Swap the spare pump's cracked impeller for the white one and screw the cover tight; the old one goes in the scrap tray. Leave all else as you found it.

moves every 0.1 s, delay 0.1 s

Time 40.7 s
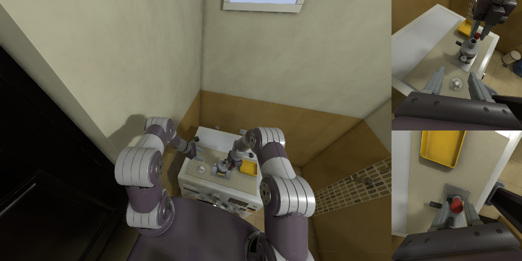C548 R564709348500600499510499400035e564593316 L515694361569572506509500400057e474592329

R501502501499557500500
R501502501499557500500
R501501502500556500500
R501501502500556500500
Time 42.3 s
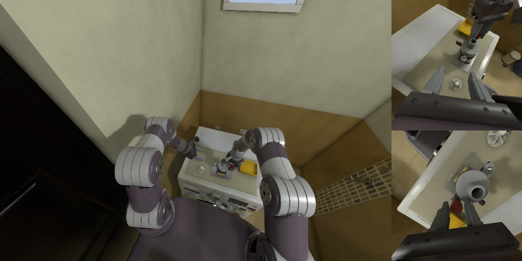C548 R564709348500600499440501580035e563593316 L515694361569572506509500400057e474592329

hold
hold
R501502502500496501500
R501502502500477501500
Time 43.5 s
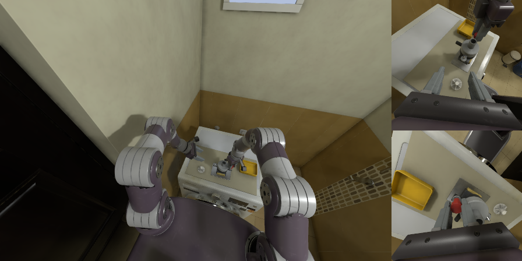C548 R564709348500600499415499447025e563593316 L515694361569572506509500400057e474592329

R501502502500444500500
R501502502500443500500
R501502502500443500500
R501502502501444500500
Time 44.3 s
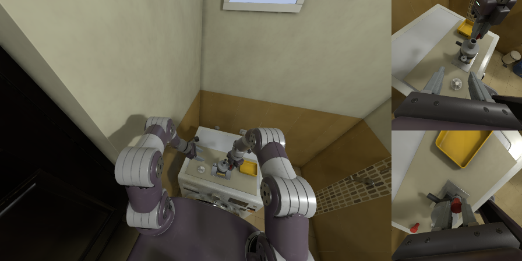C548 R564709348500600498561499421025e563593316 L515694361569572506509500400057e474592329

R501503501501448500510
R502503501500467501500
R502502502500487501500
hold
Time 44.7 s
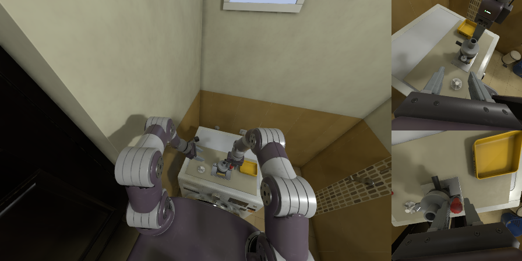C548 R564709348499600498595500470035e564593316 L515694361569572506509500400057e474592329

R501502502501504500500
R501502502500524500500
R501502502500545500500
R501502502500555500500
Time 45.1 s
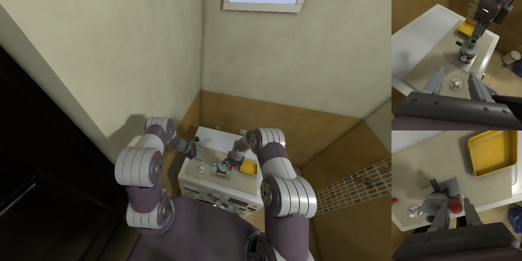C548 R564709348499600499586500449035e564593316 L515694361569572506509500400057e474592329

R501501501499556500500
R501501501499556500500
R501502502499557499500
R501502502499557499500
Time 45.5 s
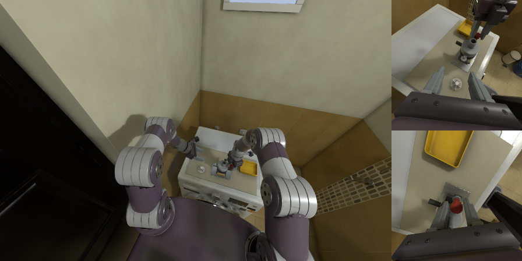C548 R564709348499600499520499402035e564593316 L515694361569572506509500400057e474592329

R501502502500556500500
R501502502500556500500
R501502501500557500500
R501501501500557500500
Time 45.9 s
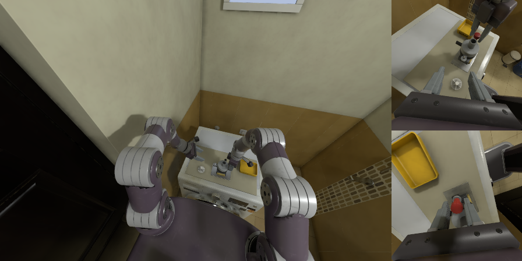C548 R564709348500600499441499419035e564593316 L515694361569572506509500400057e474592329

R501501502500556500500
R501502502499556500500
R501502501499557500500
R502502502500557500500
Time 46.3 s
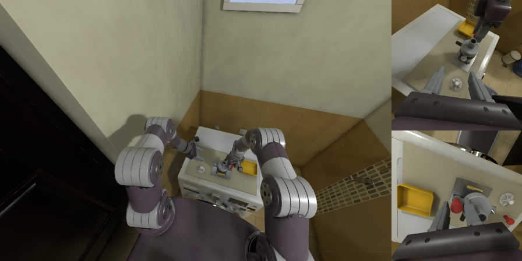C548 R564709348500600499401500490035e563593316 L515694361569572506509500400057e474592329

R502502502500556500500
R501502502500556500500
R501501502500557500500
R501501502500557500500
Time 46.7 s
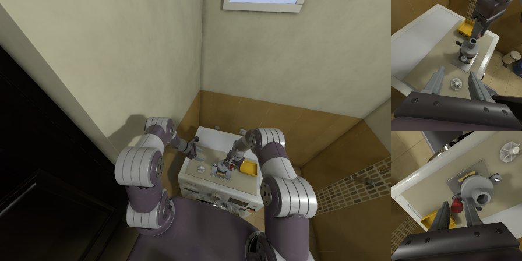C548 R564709348500600499425501567035e563593316 L515694361569572506509500400057e474592329

R501502501500557500500
R501502501500556500500
R501502502500556500500
R501502502500557500500
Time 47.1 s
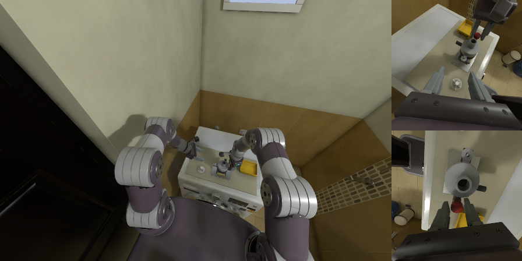C548 R564709348500600499499501600035e563593316 L515694361569572506509500400057e474592329

R501502502500557500500
R501502501500556500500
R501502501500552500500
R501501502500533500500
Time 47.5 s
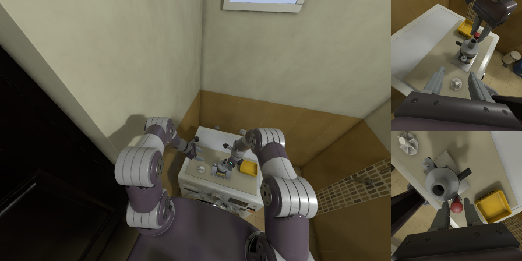C548 R564709348500600499573501568035e563593316 L515694361569572506509500400057e474592329

R501501502500513500500
hold
hold
R502502501500499500465
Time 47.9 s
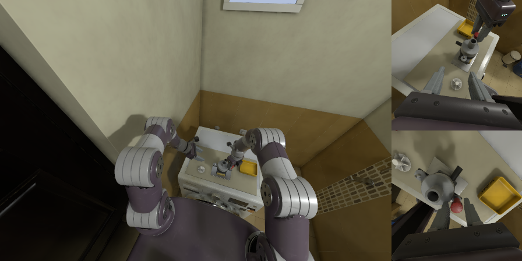C548 R564709348500600499586500551035e563593315 L515694361569572506509500400057e474592329

hold
R501502502
hold
R501502502500497500500
R501502502500479500500
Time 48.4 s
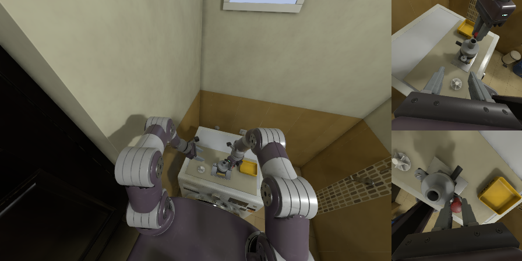C548 R564709348500600499585500552025e563593316 L515694361569572506509500400057e474592329

R501502502500459501500
R501502502500449500500
R501502502500447500500
R501502502500448500500
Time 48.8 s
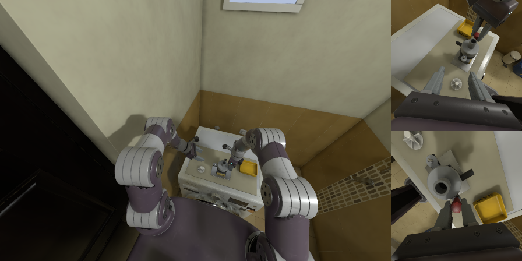C548 R564709348500600499550501586025e564593315 L515694361569572506509500400057e474592329

R501502502500448500500
R501502502500447500500
R501502501500447500500
R501502501500448500500
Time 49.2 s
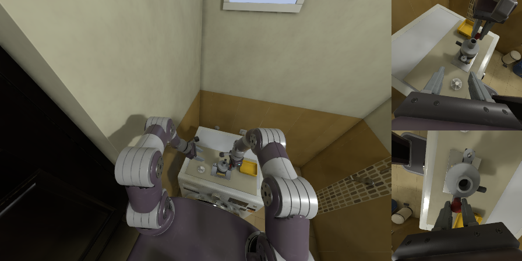C548 R564709348499600499475501597025e564593315 L515694361569572506509500400057e474592329

R501502501500448500500
R501502501500447500500
R501503501500447500500
R501503501501447500500
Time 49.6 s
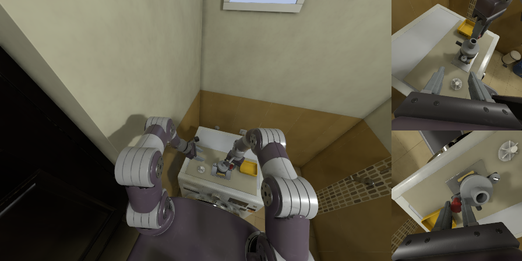C548 R564709348499600499415500552025e564593315 L515694361569572506509500400057e474592329

R501503501501448500500
R501503501500448500500
R502503501500447500500
R502503501500447500500
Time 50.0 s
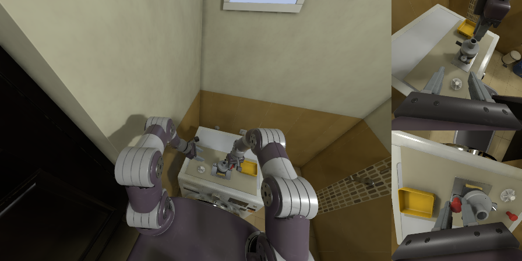C548 R564709348499600499403499477025e564593315 L515694361569572506509500400057e474592329

R502503501500448500500
R502503501501448500500
R502503501501447500500
R502503501501447500500
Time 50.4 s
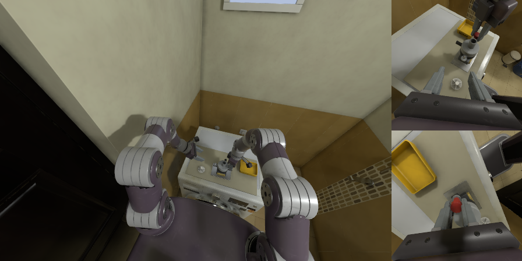C548 R564708348499600499447499415025e564593315 L516694361569572506509500400057e474592329

R502503501501448500500
R502503501501448500500
R502503502501447500500
R502503502501447500500
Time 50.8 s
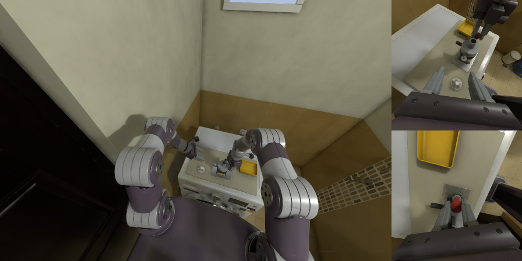C548 R564708348500600498521499402025e564593315 L516694361569572506509500400057e474592329

R502503502501448500500
R502503502501448501500
R502503502501451501510
R502503502501469501500
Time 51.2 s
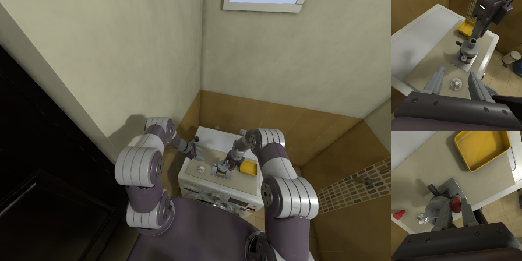C548 R564708348500600498583499445025e564593315 L516694361569572506509500400057e474592329

R502503502501488500500
R501502502500498500500
R501501502500504500500
R501501502500524500500
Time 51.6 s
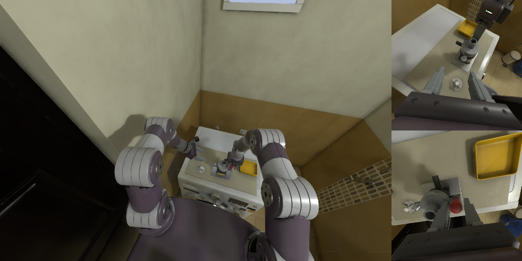C548 R564709348500600499596500471035e563593315 L515694361569572506509500400057e474592329

R501501502500545500500
R501502502500555500500
R501502502500556500500
R501502502500556500500
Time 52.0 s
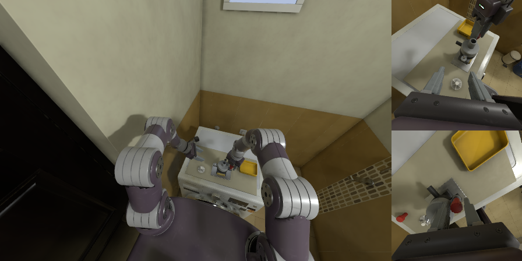C548 R564709348500600499566499425035e564593315 L515694361569572506509500400057e474592329

R501502502500557500500
R501502502499557500500
R501501502499556500500
R502501502500556500500
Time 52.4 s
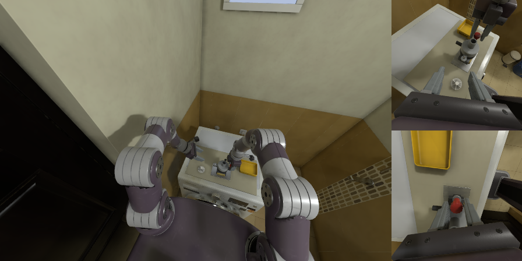C548 R564709348500600499489499401035e564593315 L515694361569572506509500400057e474592329

R501502501500556500500
R501502501499557500500
R501502502499557500500
R501502502500557500500
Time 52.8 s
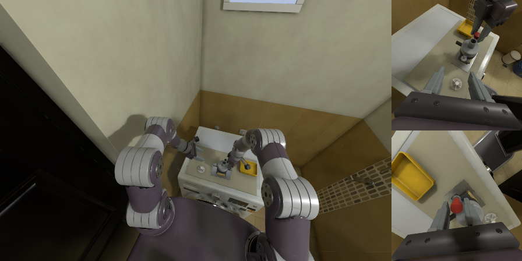C548 R564709348500600499419499441035e563593315 L515694361569572506509500400057e474592329

R501502502500556500500
R501501502500556500500
R501501502500557500500
R501502501499557500500
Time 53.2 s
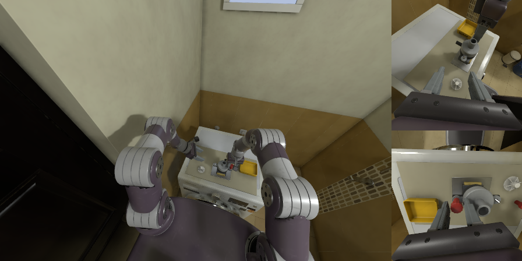C548 R564708348500600499402500520035e563593315 L515694361569572506509500400057e474592329

R501502501499556500500
R502502502500556500500
R501502502500557500500
R501502501500557500500
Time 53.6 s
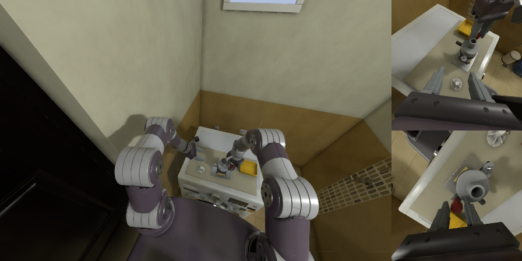C548 R564708348500600499449501586035e563593315 L515694361569572506509500400057e474592329

R501502502500556500500
R501501502500556500500
R501501502500553500500
R501502501500534500500
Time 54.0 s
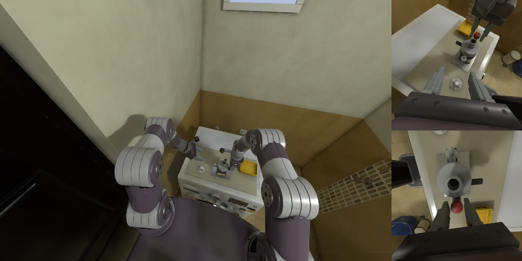C548 R564708348500600499530501595035e564593315 L515694361569572506509500400057e474592329

hold
hold
hold
R502502502500500500465
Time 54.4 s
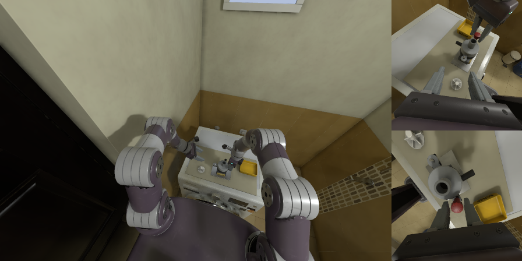C548 R564708348500600499557501582035e563593315 L515694361569572506509500400057e474592329

hold
hold
hold
R501502502500487500500
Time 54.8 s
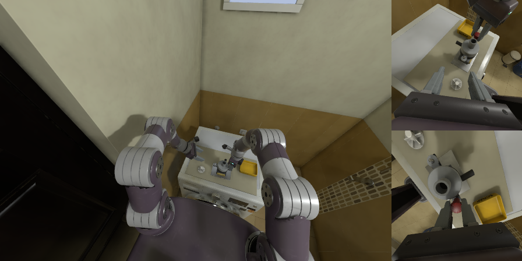C548 R564708348500600499557501582024e564593315 L515694361569572506509500400057e474592329

R501502502500465500500
R501502502500450500500
R501502502500445500500
R501502502500444500500
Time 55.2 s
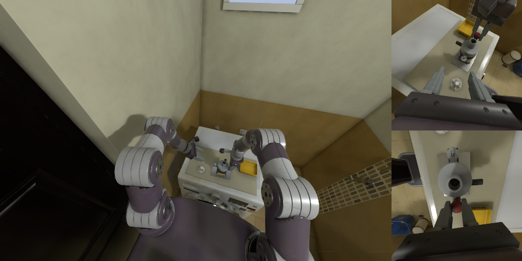C548 R564708348500600499507501600024e563593315 L515694361569572506509500400057e474592329

R501502502500443500500
R501502502500443500500
R501502502500443500500
R501502502500444500500
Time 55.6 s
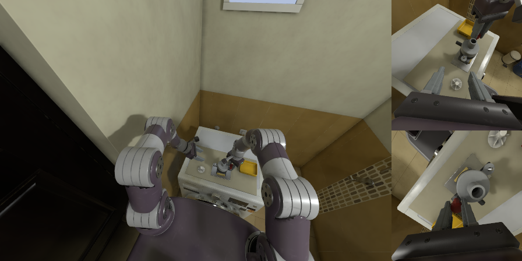C548 R564708348499600499431500572024e564593315 L515694361569572506509500400057e474592329

R501502502500444500500
R501502502501443500500
R501502502501443500500
R501502502500444500500
